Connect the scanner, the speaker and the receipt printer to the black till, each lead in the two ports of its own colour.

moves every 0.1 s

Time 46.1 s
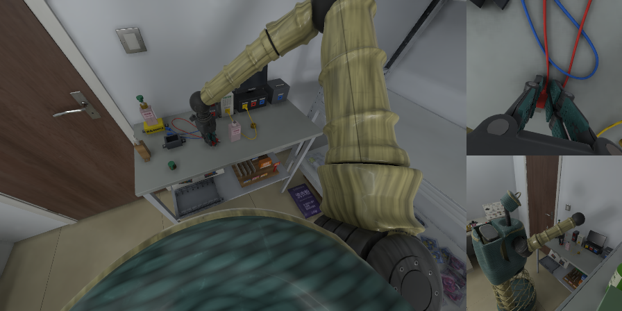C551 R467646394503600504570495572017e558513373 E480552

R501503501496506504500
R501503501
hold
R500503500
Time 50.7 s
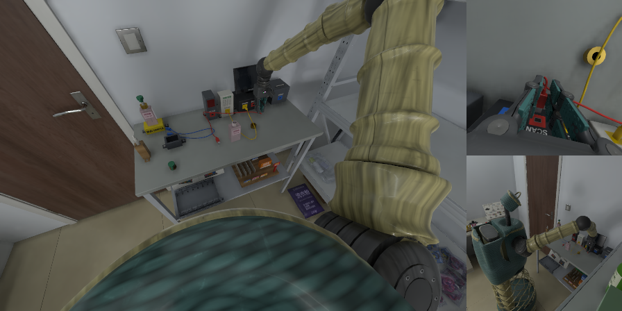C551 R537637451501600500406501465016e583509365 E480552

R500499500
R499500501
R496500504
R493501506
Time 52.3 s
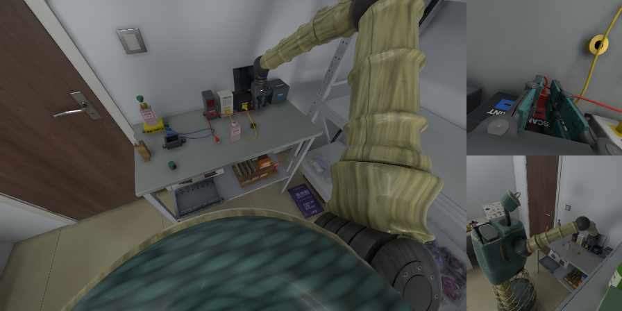C551 R534637456501600499407501464016e579512368 E480552

R498499501
hold
R499498502
R500497500
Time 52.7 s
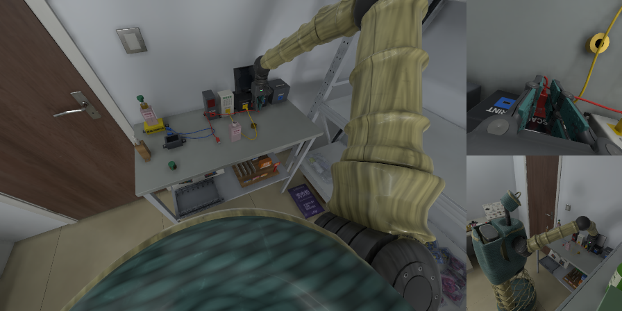C551 R534637456500600500407500464016e580511367 E480552

R500496500
hold
R499497501
R499497503
R498497504
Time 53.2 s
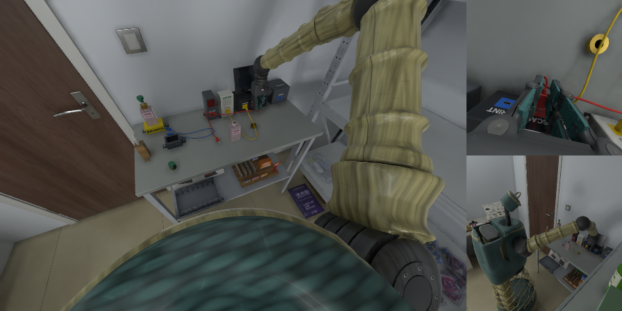C551 R534637456501600499407500463016e580512368 E480552

R498498505
hold
hold
hold
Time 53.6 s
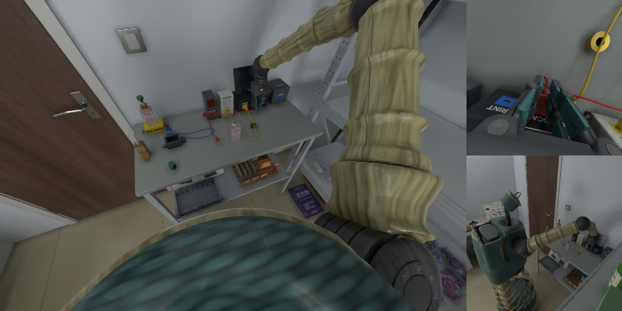C551 R533637457500600499407500463016e579512368 E480552

R499498504
R498499506
R498499508
R497500509
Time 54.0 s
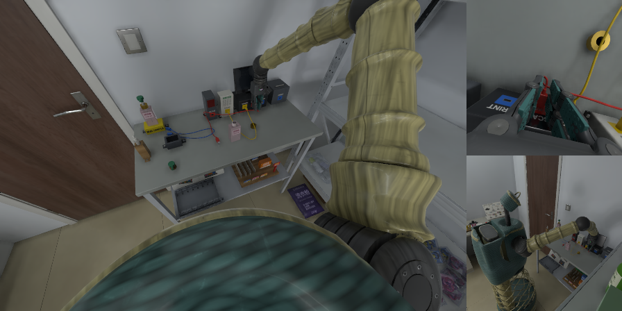C551 R533637458501600499407500463016e578513369 E480552

R497500511
R497500512
R497500510
R497499510
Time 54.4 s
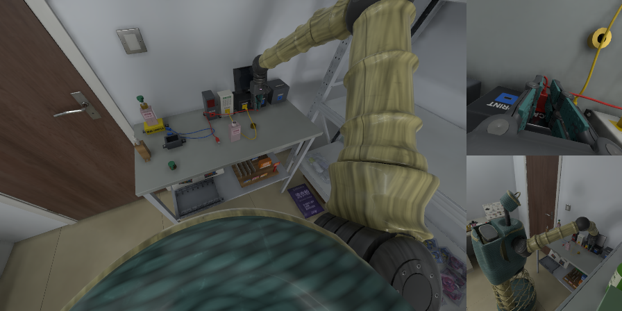C551 R532637459500600498407500463016e577514370 E480552

hold
R496499510
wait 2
R498500506
R499500503e505497497
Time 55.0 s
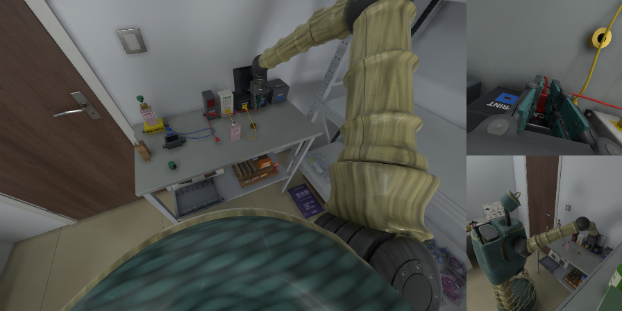C551 R532637459501600499407500463016e577514370 E480552

R500499500
R501499499
R501499499
hold
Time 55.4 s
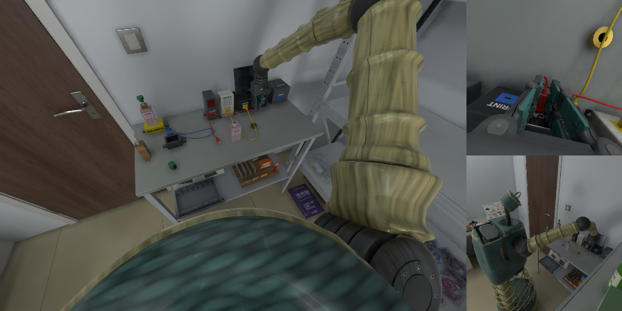C551 R533637458500600500407500463016e579513369 E480552

R500499499
hold
R500499499500501500512
hold
hold
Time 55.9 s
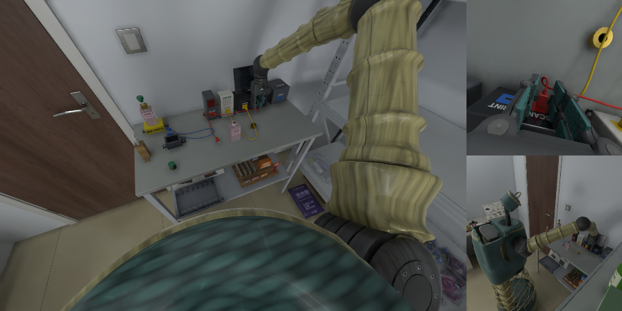C551 R533637458500600500407500464028e579513369 E480552

hold
R500498499
R501489496
R501479491501499500514
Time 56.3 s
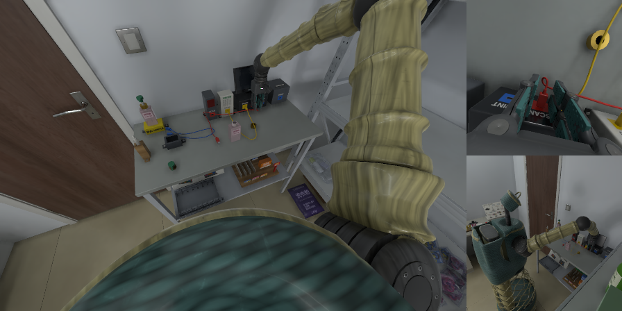C551 R533634457500600500407500464028e580512367 E480552

R498471479503496500500
R491470468506492500500e513466474
R472480468510488500500e501467477
R454492474514486501500e481469484
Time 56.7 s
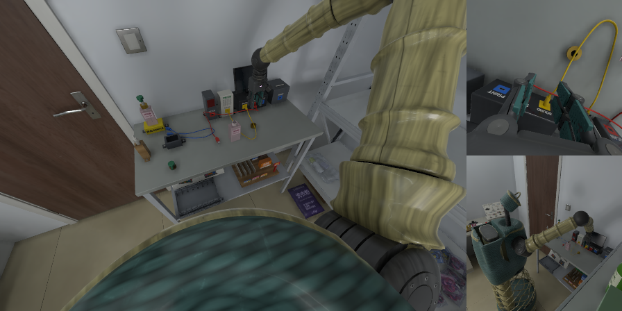C551 R525624446499599513413505452042e582498359 E480552

R444499480517484501500e465469488
R443501483518483501500e453470489
R444501483517481501500e442473489
R444501484514480500500e440478489
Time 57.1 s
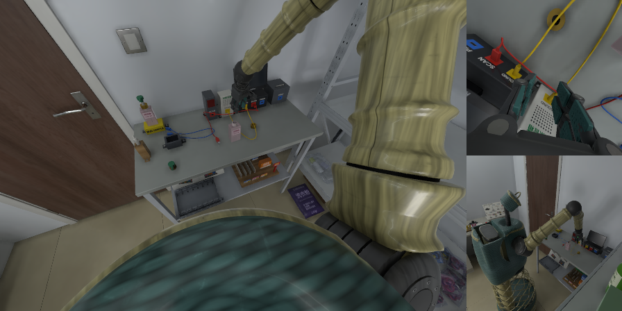C551 R501625438491593536428519433042e562485354 E480552

R442502484510480498500e450489494
R442502484506479497500e462497499
R443503483503479496500e470503503
R444502484502479495500e476507505
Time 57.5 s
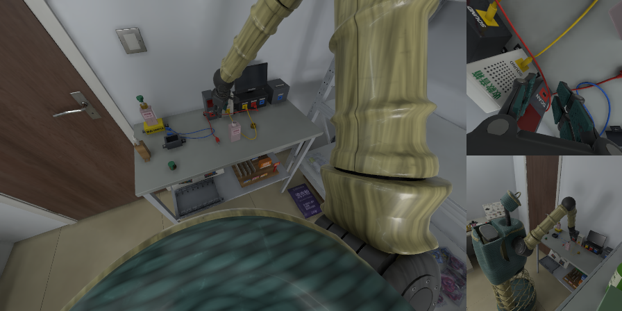C551 R476626430484591540453529416042e544483353 E480552

R443502484502479495500e480510507
R443503483501479495500e485514511
R444503482497479493500e495524519
R445503483493480491500e500533526
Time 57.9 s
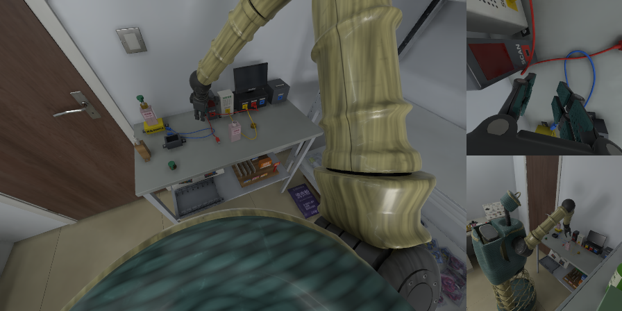C551 R452627423483593533485530406042e537489358 E480552

R445503483489481490500e494540529
R445504483487482489500e482543527
R445505482486483488500e469543522
R446506482486484489500
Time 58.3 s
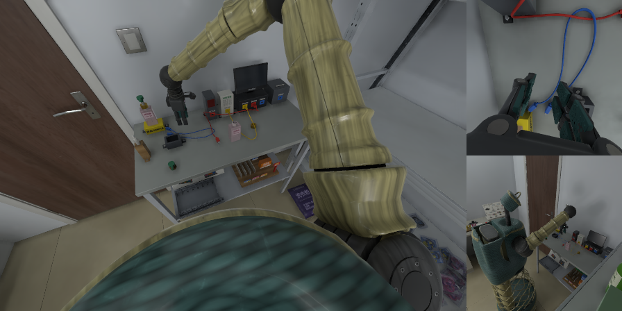C551 R428629416494599510514511402042e529507369 E480552

R451507484489487492500
R459509487493490495500
R473510491497494498500
R487511496499497499500
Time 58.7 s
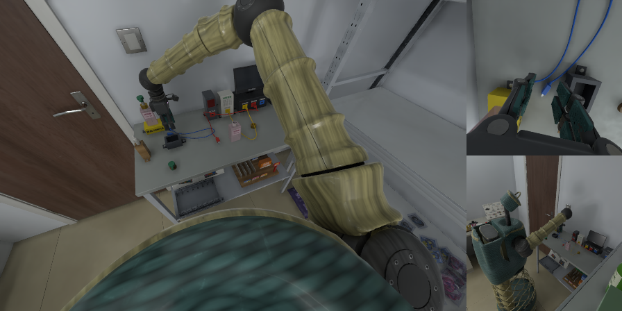C551 R413634411500600500527500404042e513519371 E480552

R495507499500498500500
hold
hold
hold
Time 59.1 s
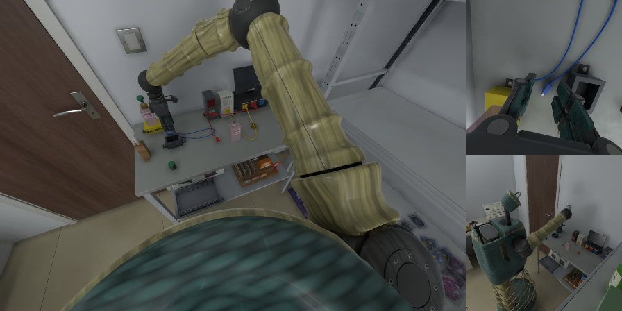C551 R412635411500600500529500404042e511521371 E480552

R499503498500504500482e500503501
R497507495500508500500
R495512493501514500500
R494515493501520500500
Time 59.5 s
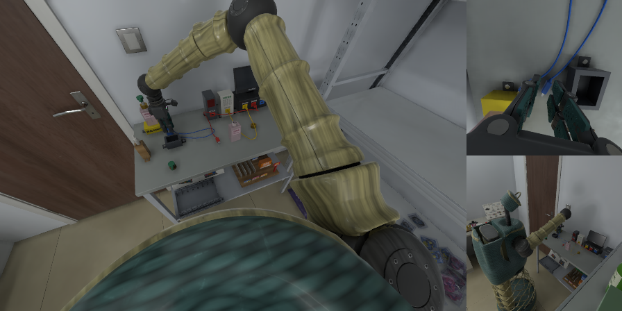C551 R410638409500600501513501401024e509521370 E480552

R495516494500517500500
R497515496500510500500
R499512499
R499508499500501501476
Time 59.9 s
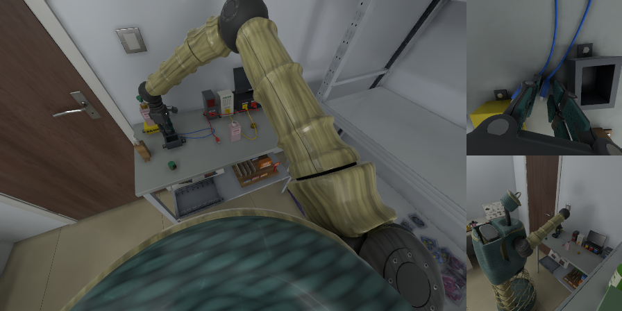C551 R409645408500600500499500400024e504522369 E480552

hold
R500500500500500500500
hold
R500500499
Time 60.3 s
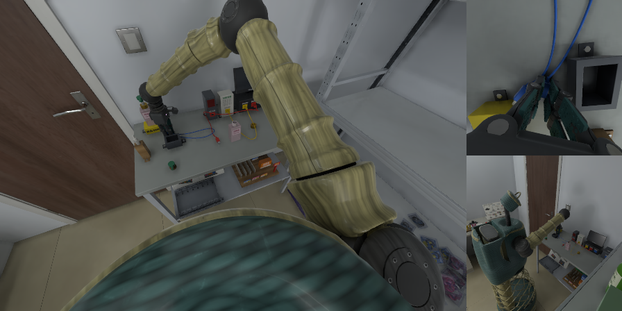C551 R409645408500600500499500400011e504523370 E480552

hold
hold
hold
hold
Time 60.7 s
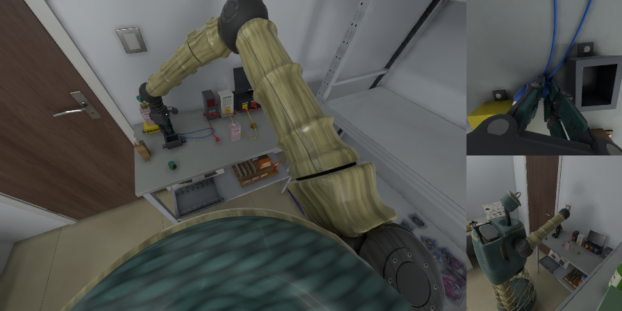C551 R409645407500600500499500400011e504523370 E480552

R500491500
R501481499e507491499
R505470494500497500500
R511467487500493500500
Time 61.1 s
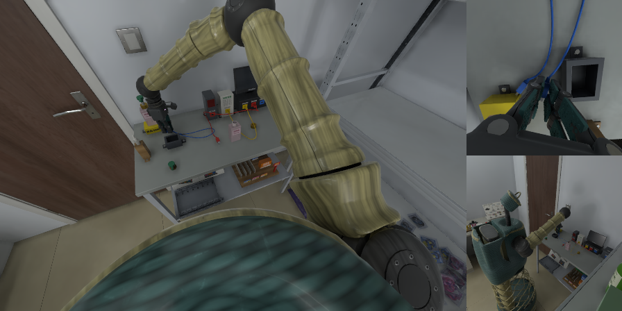C551 R411636406500600501503501400011e507519369 E480552

R520475477500489500500
R527488469499485499500e529479498
R530497466499482499500e530484500
R531500466499481500500e529485499
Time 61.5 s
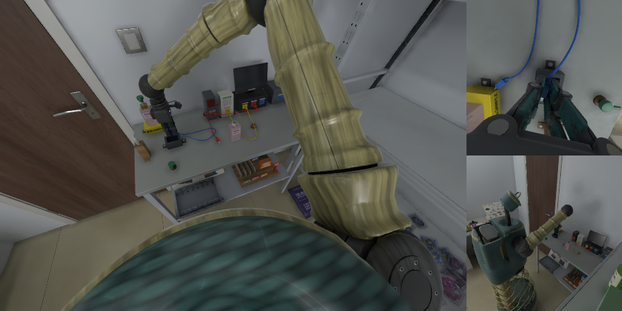C551 R422631393500600501526501403011e518508367 E480552

R531501465499481500500e528486498
R531501465500481499500e527489499
R529508467500483499500
R525516471499485499500
